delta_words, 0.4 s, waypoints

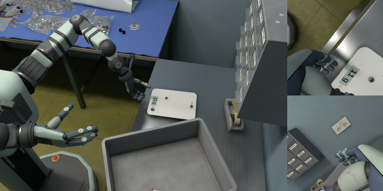R -184 480 373, 68 7 73, 72 13 -68, 81, tips 13 -10 103, 18 89 104, 3 90 105, -11 90 102. L -27 795 768, 88 41 -24, 40 -91 -12, 59, tips 12 -3 104, 17 -76 105, 3 -75 105, -10 -76 102. Camera 863, -3 73 68, 100 5 0

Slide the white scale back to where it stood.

R right 0 tipaway 0 L left 32 up 66 away 31 open 1t500500500i500500500m500499500r500500500
